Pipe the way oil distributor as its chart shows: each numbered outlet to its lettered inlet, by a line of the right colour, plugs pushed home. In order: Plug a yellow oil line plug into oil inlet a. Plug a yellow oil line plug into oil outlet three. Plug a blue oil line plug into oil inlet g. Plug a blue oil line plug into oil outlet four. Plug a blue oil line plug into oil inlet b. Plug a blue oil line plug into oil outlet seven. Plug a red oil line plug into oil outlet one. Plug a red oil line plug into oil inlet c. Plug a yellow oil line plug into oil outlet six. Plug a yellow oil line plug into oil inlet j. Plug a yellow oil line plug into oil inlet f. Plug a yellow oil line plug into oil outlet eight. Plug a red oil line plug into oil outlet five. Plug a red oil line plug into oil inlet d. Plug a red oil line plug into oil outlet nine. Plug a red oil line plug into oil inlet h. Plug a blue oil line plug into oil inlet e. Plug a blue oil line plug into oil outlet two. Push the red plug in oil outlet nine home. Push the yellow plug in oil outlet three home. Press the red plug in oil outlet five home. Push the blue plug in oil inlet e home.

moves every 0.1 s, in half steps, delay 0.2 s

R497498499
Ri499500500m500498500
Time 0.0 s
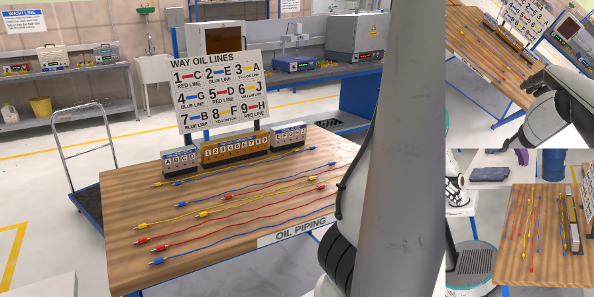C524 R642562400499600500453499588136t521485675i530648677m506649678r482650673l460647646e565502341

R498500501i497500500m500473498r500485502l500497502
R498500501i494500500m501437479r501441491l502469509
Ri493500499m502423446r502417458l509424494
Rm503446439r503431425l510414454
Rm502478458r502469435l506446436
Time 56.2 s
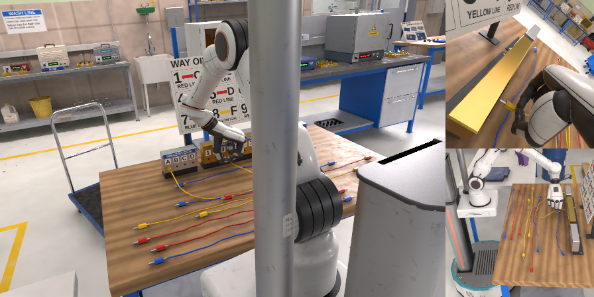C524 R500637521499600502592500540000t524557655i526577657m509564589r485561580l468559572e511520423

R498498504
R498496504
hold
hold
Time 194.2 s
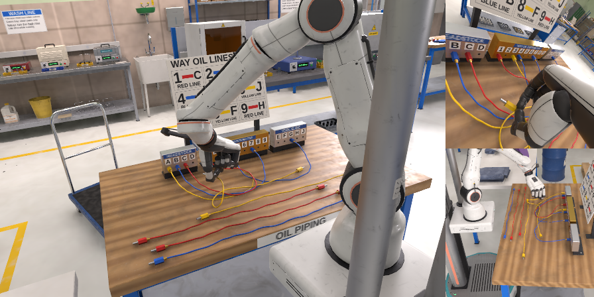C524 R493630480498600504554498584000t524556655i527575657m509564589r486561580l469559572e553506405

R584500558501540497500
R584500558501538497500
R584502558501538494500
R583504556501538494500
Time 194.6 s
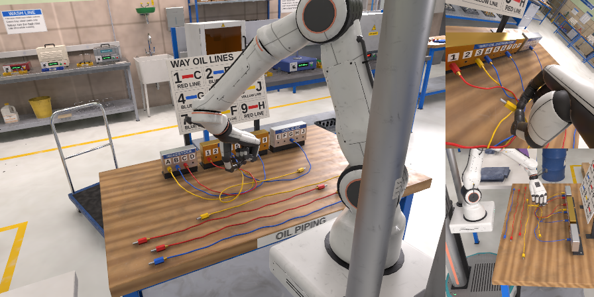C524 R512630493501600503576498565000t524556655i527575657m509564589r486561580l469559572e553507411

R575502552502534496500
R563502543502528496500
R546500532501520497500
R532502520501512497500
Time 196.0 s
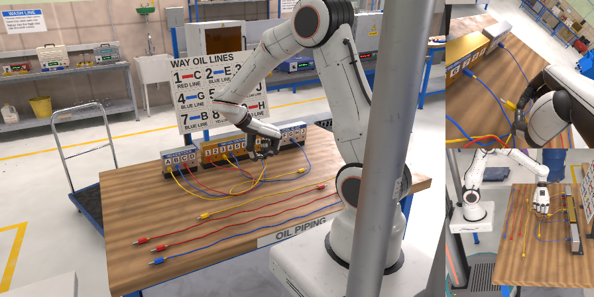C524 R532631507504600503592495538000t524556655i527575657m509564589r486561580l469559572e553510421

R497502507
R493506519500498500500
R484510538
R478514554502496499500
R471518566503496501500
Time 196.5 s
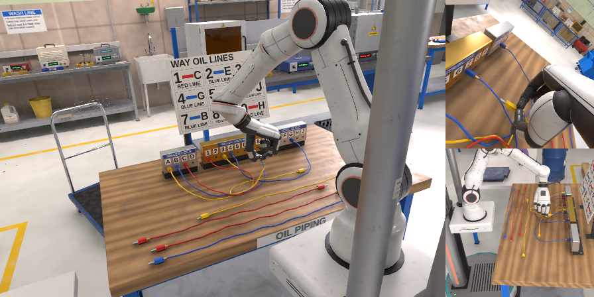C524 R530632510504600502592495539000t524556655i527575657m509564589r486561580l469559572e551512425

R468520570503496501500
R478514554503496501500
R488508534
R495500515
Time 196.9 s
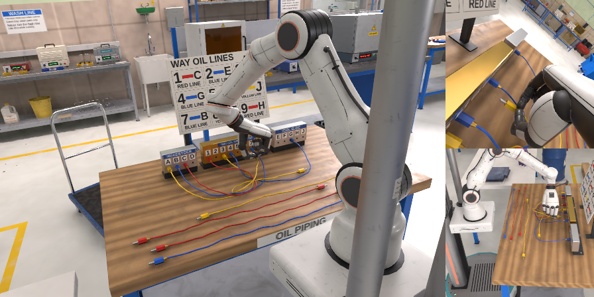C524 R524637525505600503591494541000t524556655i527575657m509564589r486561580l469559572e544520435

R499500506
hold
hold
hold
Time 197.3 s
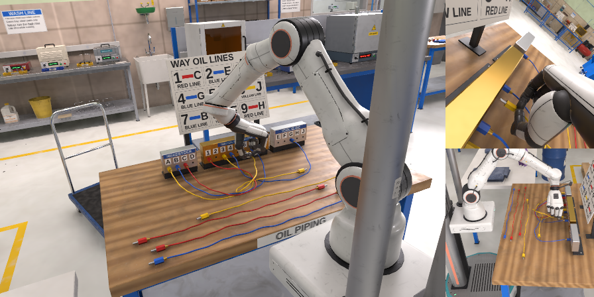C524 R523637528505600504591494541000t524556655i527575657m509564589r486561580l469559572e544521436

hold
hold
R502496499
hold
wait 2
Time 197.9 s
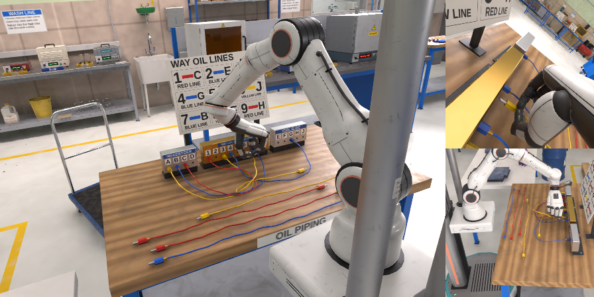C524 R523637528504600504591494541000t524556655i527575657m509564589r486561580l469559572e544521436

R502502503
R503504508
R499502513
R495500515
R496500512
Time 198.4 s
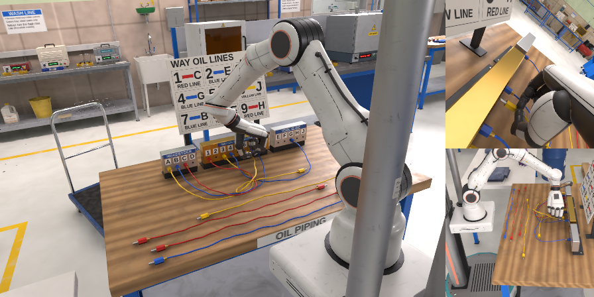C524 R522638530504600504591494541000t524556655i527575657m509564589r486561580l469559572e543522437

R498498508
R500496504t502509495r500500499l500501500
hold
hold
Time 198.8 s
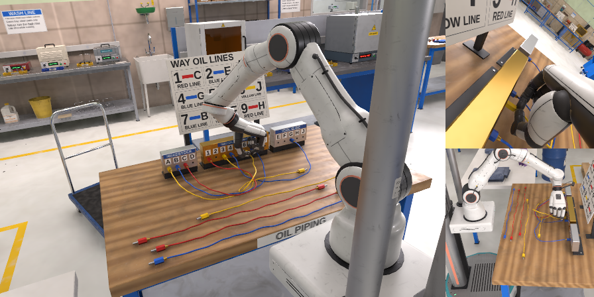C524 R522638532505600504591494541000t524556655i527575657m509564589r486561580l469559572e543523439

R498498501
R496496505
R496496509
R494496513
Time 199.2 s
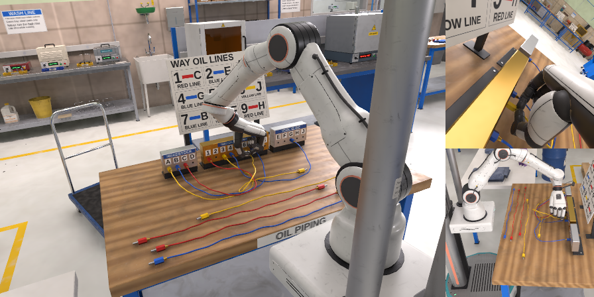C524 R521638532505600504591494541000t524556655i527575657m509564589r486561579l468560572e542523439

R494498513
R495496515
R495496515
R494496513
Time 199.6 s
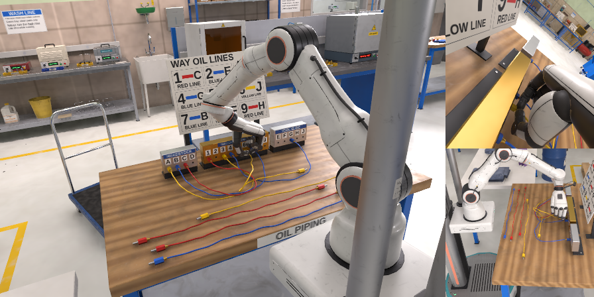C524 R520638534505600504591494541000t523556655i527576657m509564589r486561579l468560572e542525441

hold
hold
hold
hold
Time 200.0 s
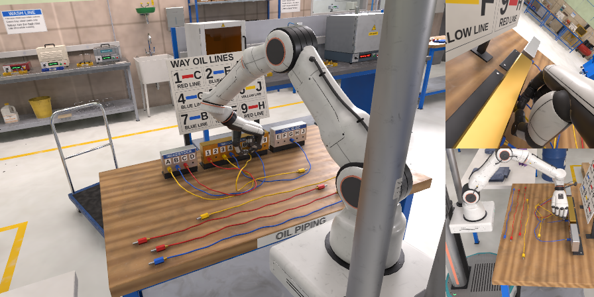C524 R520637535505600504591494541000t523556655i527576657m509564589r486561579l468560572e541525441

hold
hold
hold
hold
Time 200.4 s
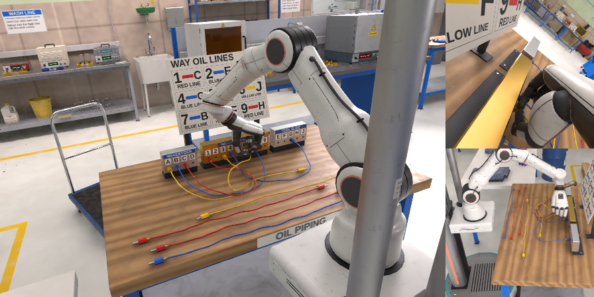C524 R520637535505600504591494541000t523556655i527576657m509564589r486561579l468560572e541525441

hold
hold
hold
Rt501505498i501496498
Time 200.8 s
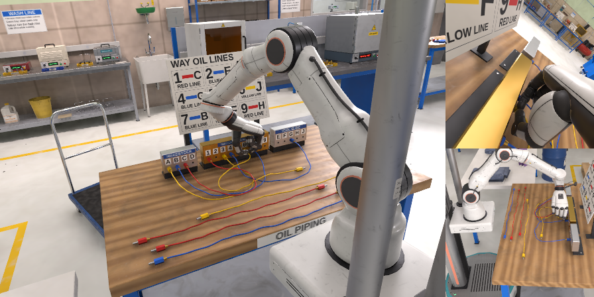C524 R520637535505600504591494541000t523556655i527576657m509564589r486561579l468560572e541525441

Rt500501500i500499500
R499498506t500499500i500501500
Rt501498500i500502500
Rt501497500i500503500
Rt500497500i500504500
Rt500496500i499508500m500498504r500498505l501498504
Ri499509500m500498510l500499505
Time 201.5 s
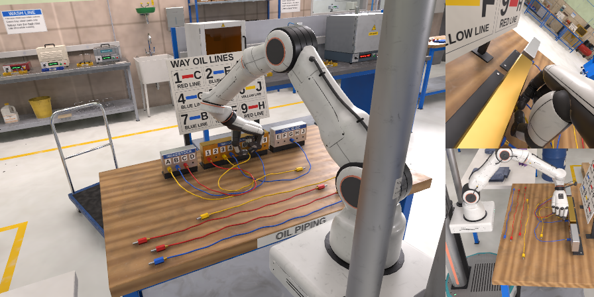C524 R520637535505600504591494541000t524553655i526577656m509564589r486561579l468560572e541525441

Rt501498500i499509501m500499512r500497509l501497508
Ri499507502m500500506r500499506l500499505
R503502501498500501500m500500503r500500505l500500504
R505502497i499504502m499500503r500500503l501500502
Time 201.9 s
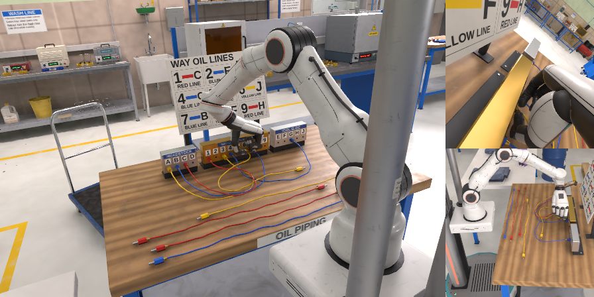C524 R519637536505600504591494541002t524550655i526585655m509562601r486558588l469557580e541525441

R509500492r500500503l501500502
R512496485m500500503r500500503
R519486478498504501500i499501502m500500502r500499502l500499502
R529470475498514501500i500497500r500499502
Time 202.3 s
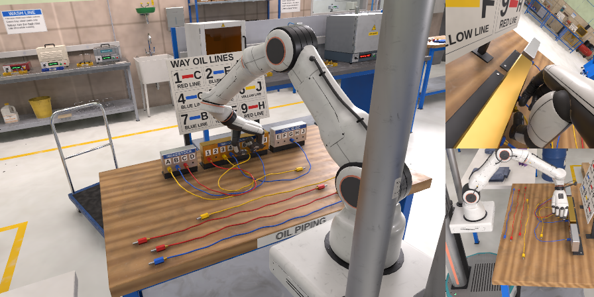C524 R520637535504600504591494541004t524549655i525588657m509561604r486558592l469557582e542524440

R533466474500524500500i500496499l501499501
R531476478500532500500i501496499m500501501l501499501
R529486479500536500500
R530492481498538501500
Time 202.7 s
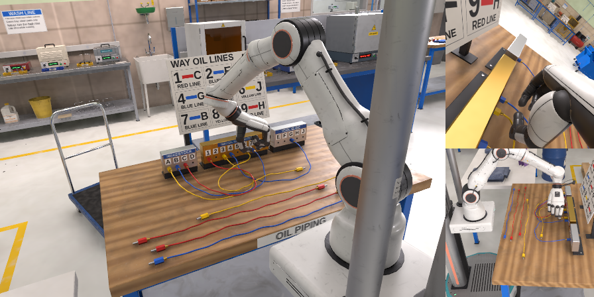C524 R526631529504600504597495526003t524549655i525586657m509561605r486557594l470556584e545521438

R531496478498538501500
R531498478500538500500
R531500478500538500500
R532500480501540502500
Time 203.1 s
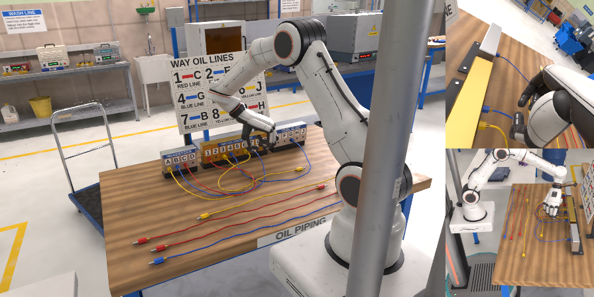C524 R533630525504600503600496497002t524549655i526584657m509562605r486557594l470555585e546522440

R532502480501540502500
R532502480500538500500
R531502478498538501500
R531504478498538501500
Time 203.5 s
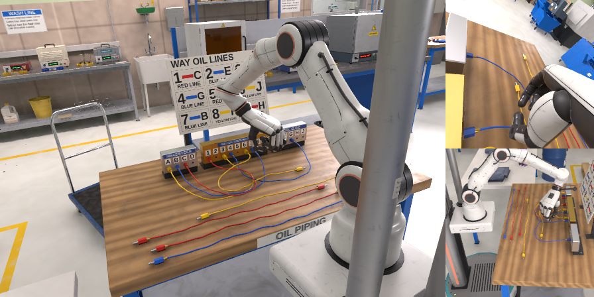C524 R539630520504600503595497468002t524549655i526584657m509562605r486557594l470555585e549523443

R532506480500536500500
R532506480500536500500
R530508481501538502500
R530510481500538500500
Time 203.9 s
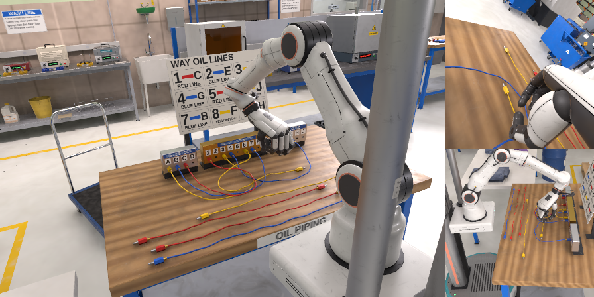C524 R546632516504600502582498442002t524549655i526584657m509562605r486557594l470555585e552524445

R530512481500538500500
R530512484501538502500
R530514484501538502500
R528516485500538500500
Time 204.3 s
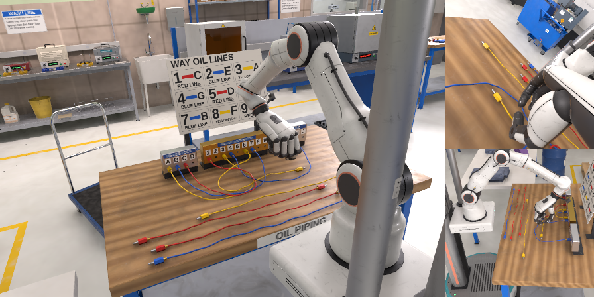C524 R552635512504600502561499421002t524549655i526584657m509562605r486557594l470555585e556524447

R526518488500534500500
R522518491500530500500
R521518492500524500500
R519518493501512502500
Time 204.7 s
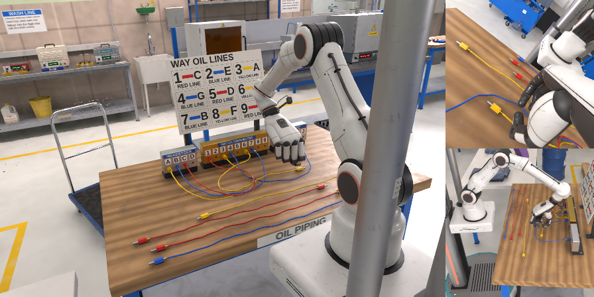C524 R558639510505600502538500407002t524549655i526584657m509562605r486557594l470555585e561525450

R513514494501504502500
R505504497
hold
hold
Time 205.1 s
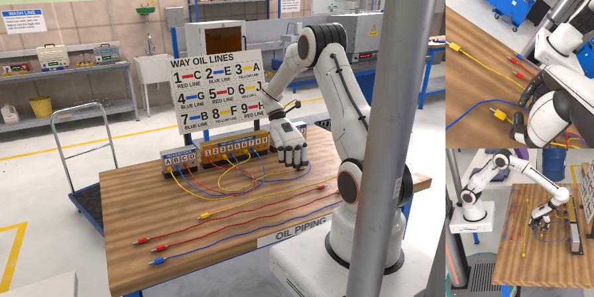C524 R560642509505600502532500405002t524549655i526584657m509562605r486557594l470555585e562526451

R503506505500502500500
R504514514
R506524520500504500500
R507528522502504499500
R504524514
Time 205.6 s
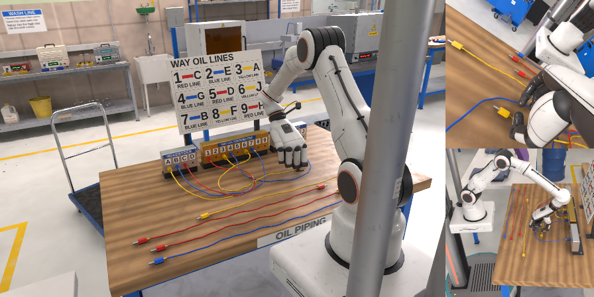C524 R561645512505600501530499405002t524549655i526584657m509562605r486557594l470555585e562529455

R500518504501502502500
R500510500
R502504499
hold
